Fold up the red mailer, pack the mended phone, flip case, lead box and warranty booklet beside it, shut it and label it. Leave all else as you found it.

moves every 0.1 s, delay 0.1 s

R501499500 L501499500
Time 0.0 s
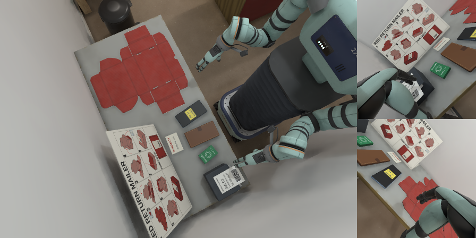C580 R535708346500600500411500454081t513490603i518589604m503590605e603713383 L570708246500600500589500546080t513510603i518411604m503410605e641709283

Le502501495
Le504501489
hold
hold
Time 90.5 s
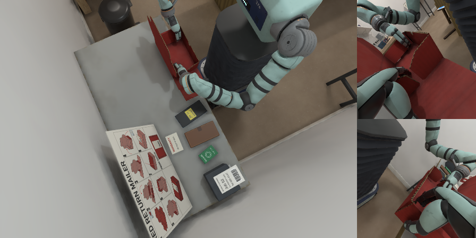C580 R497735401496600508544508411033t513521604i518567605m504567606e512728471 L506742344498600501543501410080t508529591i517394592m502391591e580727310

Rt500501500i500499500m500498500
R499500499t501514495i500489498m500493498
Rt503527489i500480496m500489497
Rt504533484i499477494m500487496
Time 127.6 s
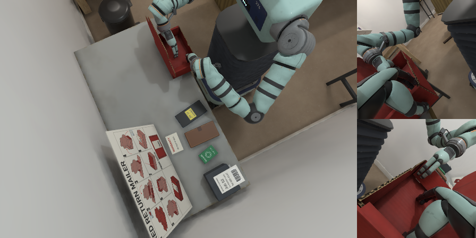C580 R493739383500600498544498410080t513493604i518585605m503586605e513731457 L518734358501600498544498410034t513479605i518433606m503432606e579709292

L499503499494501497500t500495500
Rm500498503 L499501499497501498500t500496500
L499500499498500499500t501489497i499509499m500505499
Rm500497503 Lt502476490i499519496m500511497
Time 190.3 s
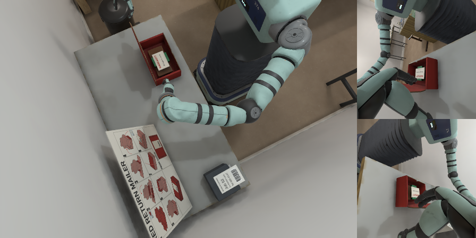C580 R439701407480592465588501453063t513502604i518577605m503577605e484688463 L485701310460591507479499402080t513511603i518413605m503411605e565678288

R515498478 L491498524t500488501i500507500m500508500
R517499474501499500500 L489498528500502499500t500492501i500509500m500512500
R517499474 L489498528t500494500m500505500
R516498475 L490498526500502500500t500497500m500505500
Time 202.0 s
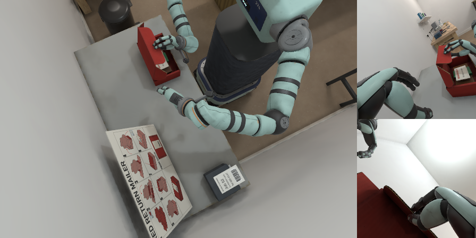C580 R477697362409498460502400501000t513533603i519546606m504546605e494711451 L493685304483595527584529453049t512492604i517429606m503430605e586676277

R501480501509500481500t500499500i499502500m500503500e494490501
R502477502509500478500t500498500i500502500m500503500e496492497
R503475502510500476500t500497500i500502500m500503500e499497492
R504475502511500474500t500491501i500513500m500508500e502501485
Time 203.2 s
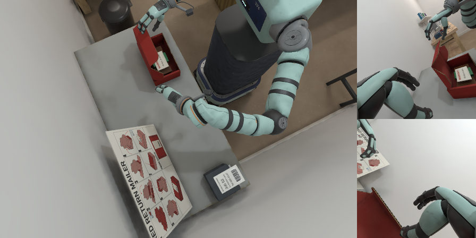C580 R469676370460584464440446441050t513508605i518571605m504571605e487698458 L489684309483595527584529453049t512492604i517429606m503430605e580675279

R471494521507475488500e496484527 L471491541
R471499520507475488500e498489515 L471491541
R472505518507475488500e497489506 L473491539
R474510517507477489500e497490498 L484494524
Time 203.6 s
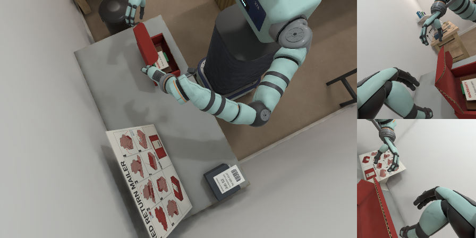C580 R457675379490593465459464416050t513508605i518571605m504571605e485691467 L475681327484595527584527453049t512492604i517429606m503430605e565672287

R477513516506480491500 L496498508
R488508509504488495500
L502499499500500500500
hold
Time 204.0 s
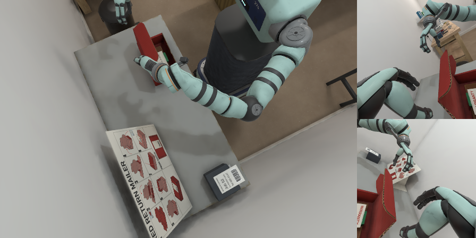C580 R449680384509595471477474406050t513508605i518571605m504571605e484689465 L472680331484595526584527453049t512492604i517429606m503430605e563671288

R502498500500500500500
hold
hold
R501499500
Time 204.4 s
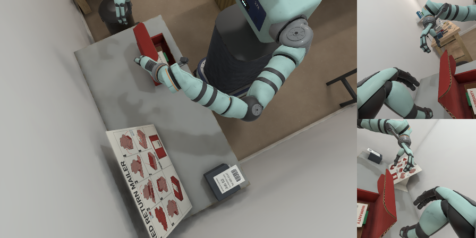C580 R450680384509595471477474406050t513508605i518571605m504571605e484689465 L472680331484595526584527453049t512492604i517429606m503430605e563671288

L502498500
L503498500
L504498500
L503498500
hold
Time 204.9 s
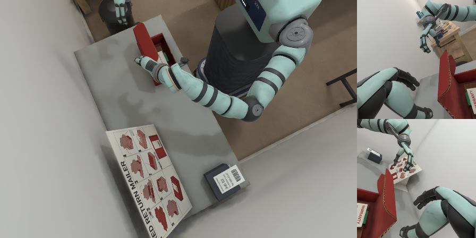C580 R450680384509595471477474406050t513508605i518571605m504571605e484689465 L473680331484595526584527453049t512492604i517429606m503430605e564671288

L501498500
hold
R502504501499499501500 L502504501
R504521502497498501500 L505522503502500503500
R505536502495497500500 L506537504503500504500
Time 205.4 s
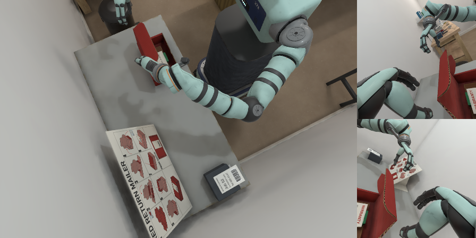C580 R450682385508595470479472406050t513508605i518571605m504571605e486693466 L473682331483595527584528453049t512492604i517429606m503430605e565675287

R503538501497497500500 L505539502502500503500
R503530500499501501500 L503532502500498502500
R506515499499511502500 L504516506499489502500
R510503498499518503500e510516507 L506503509499482502500
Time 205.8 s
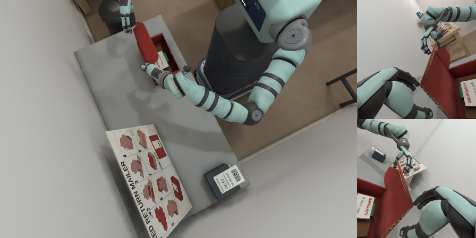C580 R451698384507594466478468408050t513508605i518571605m504571605e491703469 L474698332479594528584532457049t512492604i517429606m503430605e570684286

R512498498499521503500e509514505 L506498510499480503500
R512498497498520503500 L505498511499480504500
R512499496497518504500 L505499512499482504500
R514500495497514504500 L506500513499486505500
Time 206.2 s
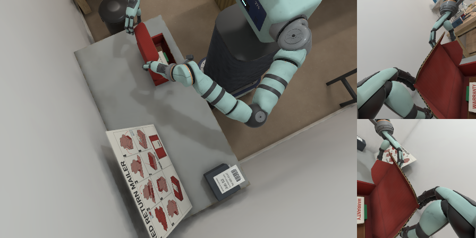C580 R455698383492593464453464419050t512508605i518571605m504571605e495709472 L476698337467593518592536483050t512492604i517429606m503430605e572684285

R516502497495506503500 L508501513500493506500
R517504500493499503500 L511504513502500507500t502500501
R517507503492492503500 L513507511503507508500
R516509505491488503500 L514509508504512509500
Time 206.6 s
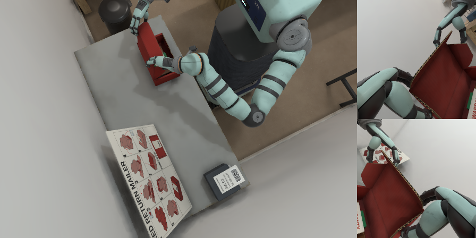C580 R461699382485589457450455426050t511508605i518571605m504571605e500716475 L479699342457589517589545490050t511492605i517429606m503430605e575690285

R514510505490487503500 L514511506505513509500t503499500
R512512505491486502500 L513512506505514509500t502499500i500501500
R511514506491486501500t503499499 L512513505505514508500t501497500i500503500m500501500
R510515506491486501500e517515505 L511514505505515507500
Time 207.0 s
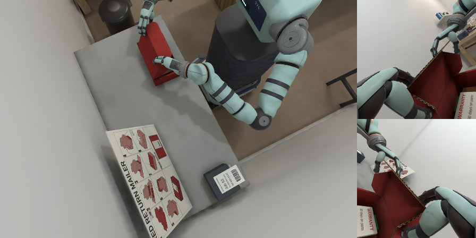C580 R468705384493580441470442425051t512508604i518571605m504571605e509723480 L486705345450580534577559475050t512492605i517429605m503430605e585695282

R509515506492486501500t502500500e514513502 L510515506504516507500m500502500e506476490
R509514506494486501500 L510516506503515505500e495452489
R509514507499487501500 L510515503501512501500e483430493
R509514507504489500500t501502500 L510514500497509497500e477427501
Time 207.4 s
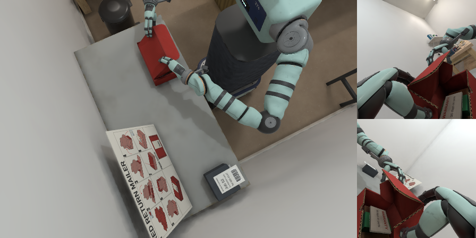C580 R472711386504575434484435425052t513506604i518571605m504571605e514726482 L489711348453574547566565463048t512492605i517430605m503431605e584677278

R510513507510491500500 L512513501493508492500t500498500e477440508
R510511506512493500500t500502500 L512511502492506490500e481454510
R506506504508497500500t499501500i500498500 L508507502495504493500t501502500i501500500m500498500e488475507
R502500501503499500500t499500500 Le493491504
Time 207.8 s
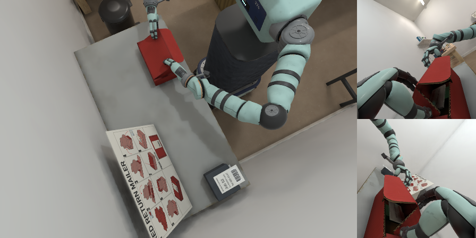C580 R475717389511583445494445416051t514508604i518573605m504571605e511723485 L494717348465582545567556451047t512490605i517430606m503432605e577658281

Ri500496500
Li500501500
R499496500t499496501i500501501m500504501 L500497500t500505500i500497500m500495501
R494488498t499495501i500503501m500505501 L494489497t500510499i500490499m500489500
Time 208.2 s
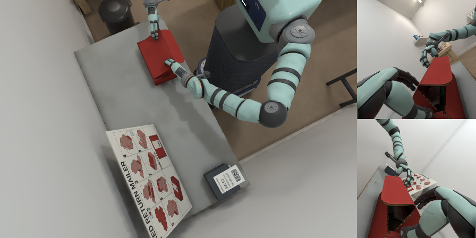C580 R475717389511584446494446416051t513508604i517571605m504571605e510722485 L494717348466583545568554450050t513492605i518428605m503430605e577657281

R488481496t500496500i501504500 L488481494t500510500i500487499
R483479498i501503500m500502500 L487478490i500492500
R479478502 L489477483t500503500i500498500m500497500
R476476510i500501500 L492476475i500502500
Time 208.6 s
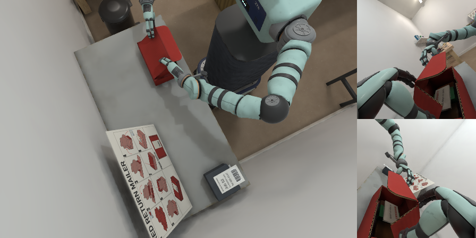C580 R469710388512584446494447416060t513503605i518576606m504576606e503716482 L489710344466583545567554450072t513503605i518416605m503419605e574646285

R479474513502503499500i499500500 L490479471497502501500i500502500
R494473506507511497500 L477489472491510501500
R507473497512518495500 L465499476485517501500e458498528
R512473494514521494500e483462507 L461506481483519502500e454516528
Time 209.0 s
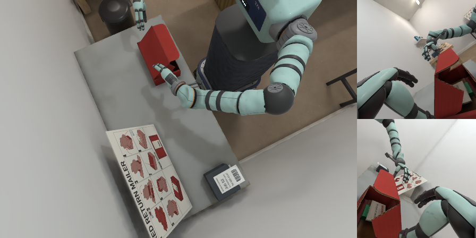C580 R464698391508588454479456413060t513503604i517576606m504576606e497704486 L479704330471588539558548435072t513503605i518418605m503418605e565639293

R513474492515521494500e481459500 L464510488485517502500e456528527
R515477490514521494500 L469516501489513501500e461533527
R516481488514521494500 L473523515493508501500
R518487485514521494500 L479531529496503501500
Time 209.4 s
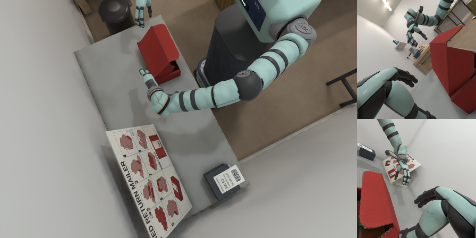C580 R468690388505595471452476416060t513503604i517576606m504576606e488685484 L465710328477593529543537417072t513503605i518419605m503418605e548651305

R518491482514521494500 L484535538499500500500
R519493480514521493500 L490539541501500498500
R518494479514521493500 L494537536502500497500
R518495478514521494500 L498521521502499498500
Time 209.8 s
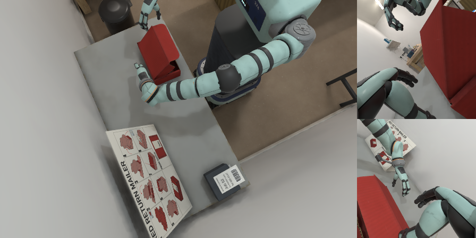C580 R476687381508599490426499433060t513503604i517576606m504576606e482667468 L459726344481594529542534416072t513503605i518419605m503418605e540664315

R519496477513519495500
R521499472511516496500
R519501473507512497500
R511501484503506499500
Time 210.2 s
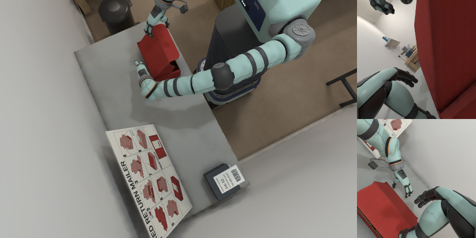C580 R484687370515599506411516457060t513503604i517576606m504576606e482653448 L458729347482594530543535417072t513503605i518419605m503418605e540665316

hold
L501499502
hold
R502501501t500501500i500498500m500498500e499508499 L502499502
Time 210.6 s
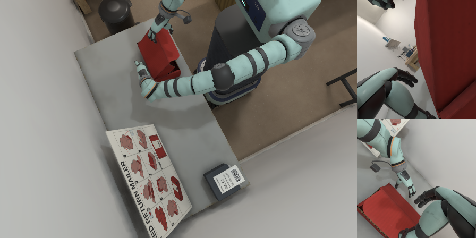C580 R485687368515599507410517460060t513503604i517576606m504576606e483652447 L458729347482594530543535417072t513503605i518419605m503418605e540665316

R503511501499500501500t500505500i500499500m500499499e498515500 L503501506501500498500
R503521502499500502500t500501500i500501500 L503503511502500496500
R503525503499500503500i500499500m500499500 L503504513502500496500
R503523503498500504500 L503503511502500496500
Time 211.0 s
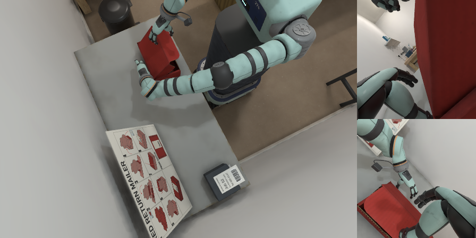C580 R486694368513599506410515460057t513506604i517576606m504575605e482658447 L458731350486594532544535417072t513503605i518419605m503418605e539667318

R503518502496500509500 L504501508501500497500
R502513501495500512500 L506499505501500498500
R501510500494500513500 L506498503501500498500
R500511499494500512500 L506498502501500498500
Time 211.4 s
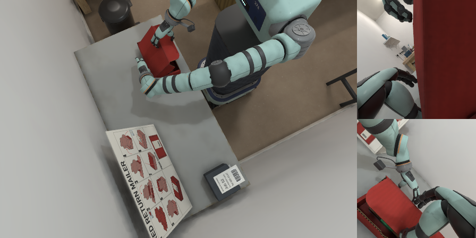C580 R485702369499600500409499459057t513504604i517574606m504574605e481664449 L460732353490594533546534418072t513503605i518419605m503418605e538667319

R497511498496500509500
R494512497
R491511496501500498500
R489510495503500493500
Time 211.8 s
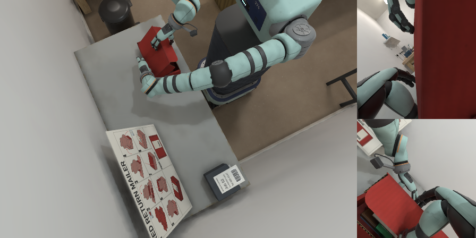C580 R483707368490599495409489459059t512502604i517574606m504574605e481669449 L461732353491594534546534418072t513503605i518419605m503418605e538667319

R488508495505500490500t500504501e500511497
R490507495504500490500
R495504497502500494500t501511501i500498500m500498500
Ri500497500
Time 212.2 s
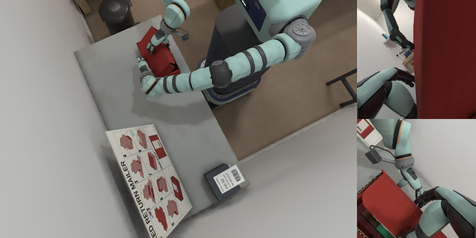C580 R479711366503600501409504459062t512499604i517574606m504574605e481672447 L461732353491594534546534418072t512503605i518419605m503418605e538667319

hold
Rm500497500
R501500500500500499500i500497500
Lt501500500
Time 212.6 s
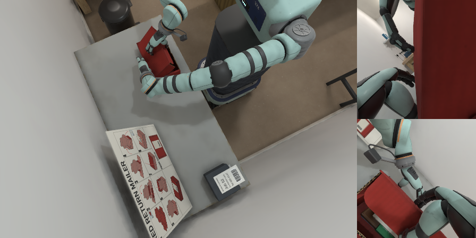C580 R479711366503600502409504459059t512503605i517574605m504574605e481672448 L461732353491594534546534418072t512503605i518419605m503418605e538667319

L501499501
L501499502
hold
hold
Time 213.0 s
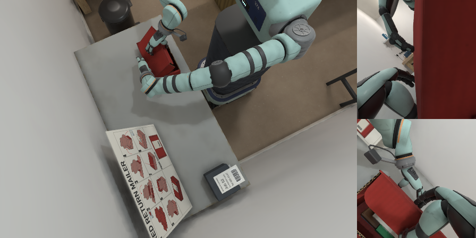C580 R478711366504600502409504459058t512503605i517573605m504574605e481672448 L460732354491594534546534418072t512504604i518419605m503418605e538667319

R504505502498500505500
R506511504496499510500t502508500
R507514504495499512500 Lt502499500
R508515504495500512500t501507500
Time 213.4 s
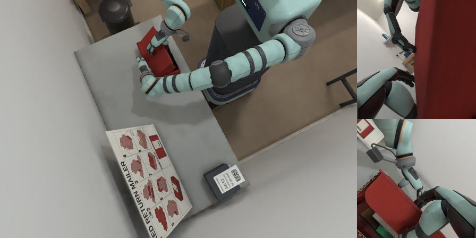C580 R480714366493600497410493458057t513504605i517572605m504573605e481675449 L461732354491594534546534418072t512504604i518419605m503418605e538667319

R509515504495500512500 Lt502499500
R508514504495500511500
R505509503496500506500t500505500i500499500
R503504501t500503500m499498500
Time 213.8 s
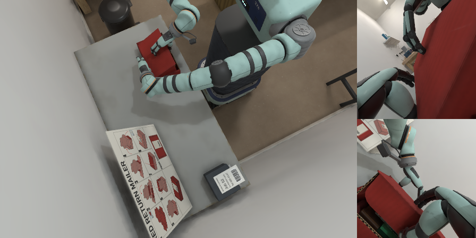C580 R482719367474596488413472460057t513505605i517573605m504574605e482681450 L460732354491594534546534418071t512503604i518419605m503418605e538667319

Rt500502500i500500501
R501502501501500499500
Rt500504500i500498500m500497500
Rt500507500i500496500m500496500
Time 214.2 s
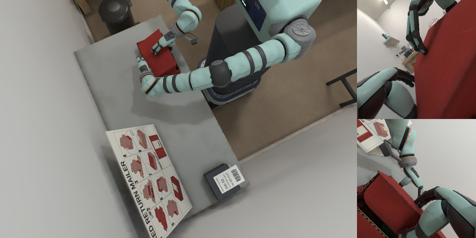C580 R482719367474596488413472459060t513502605i517574606m504575605e482681450 L460732354491594534546534418071t512503604i518419605m503418605e538667319

Rt500506500i500497500m500497500
R504503501502500496500t500502500i500499500m500499500
R507504502503499492500t500499500i500501500m500501500
R507502503505499490500m500499500 Lt502500501
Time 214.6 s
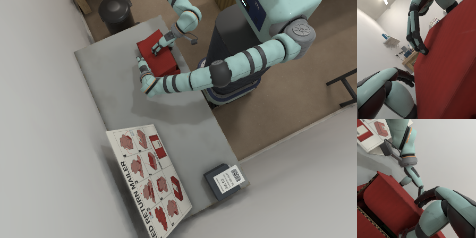C580 R483720368477597490412475459061t513502604i517575605m503577605e482681450 L460732354491594534546534418071t513503604i518419605m503418605e538667319

R507501503506499488500 L502496497
R507501502506500487500t500502500 L503485478497499506500
R506502501506500488500i500497501 L505473459495498511500t499500500
R505503501505500489500m500495500 L511470450496498509500
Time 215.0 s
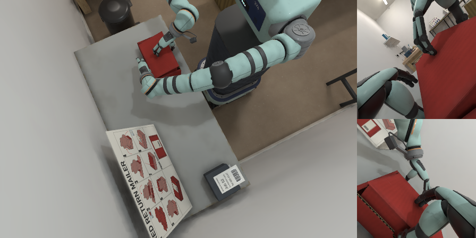C580 R485721369494600497410493457063t513502604i517576605m503579605e482679450 L460728347485594531545534418072t514503605i518419605m503418605e542661312

R503504501504500491500 L519473449498499504500
R502504501503500494500i500496500m500495500 L525476451500499501500e521483475
R501503501502500496500m500498500 L531480452502498500500e525484474
R501502501i500495500m500501500 L538485456503494502500
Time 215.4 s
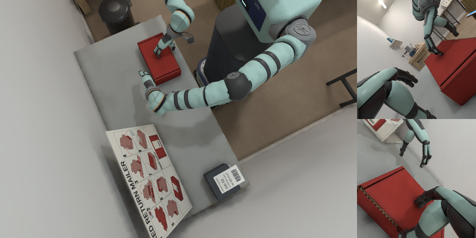C580 R486723369505600503410506457060t513503604i517576606m504573605e482678450 L470716322478593529546536419072t513503605i518419605m503418605e554652299

R501499501500499499500i500495500 L545491460504490506500
R498487503500495500500 L552496465504486510500
R494476505500490500500i500496501 L556500469505482513500
R489478508499483500500i500501500m500501500 L558501472506481514500
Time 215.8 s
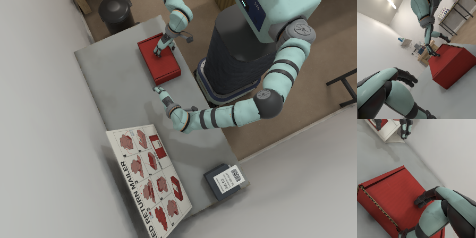C580 R485719370506600503412506452058t513503604i517572606m503575605e481676453 L488714308461588528554546430072t513503605i518419605m503418605e583649280

R484486512499477500500i500503499 L558502472506481515500
R481492514499474501500i500504499 L557503472505480515500e572517490
R480494513498472501500 L556503472505480515500e562510499
R480495513498472501500 L556503472505481515500e551502505
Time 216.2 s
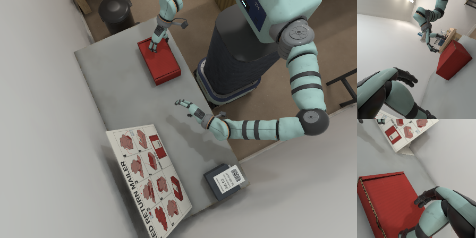C580 R478714374504600503435505425060t513503604i517575605m503575605e482679466 L513715295435574519559564452072t513503605i518419605m503418605e616655275

R480495514498472501500 L556504472506480516500
R480495514498472500500 L555505472506480516500
R480495513498472500500 L555504471505480515500
R481495513499472501500 L555504472505480516500
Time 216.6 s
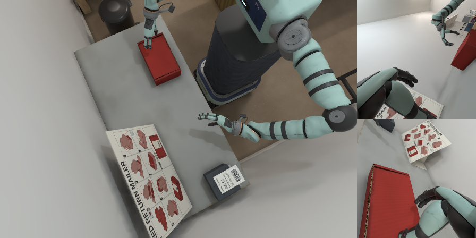C580 R469712379503600502472502404060t513503604i517576605m503575605e484681473 L536716282417556501553581475072t513503605i518419605m503418605e632654279

R481495514499472501500 L555504472505479516500
R480495513498472501500 L555505471505479516500
R480495513498472501500 L551504473505481515500
R481495513499472501500 L532503484503488509500
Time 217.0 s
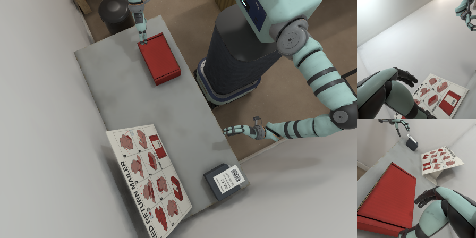C580 R460710385502600500514499401060t513503604i517576605m503575605e484683471 L560717268409536478538592495072t513503605i518419605m503418605e635656279

R482495512499474501500
R489497508499484501500 L502500500
L501499500500499501500
hold
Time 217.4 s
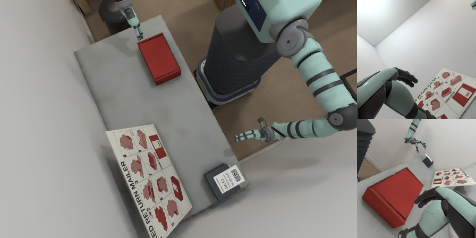C580 R454709388501600498544498410060t513503604i517576605m503576605e483682466 L565718265409531472533594500072t513503605i518419605m503418605e634657279

hold
hold
hold
R500499502 L499498502
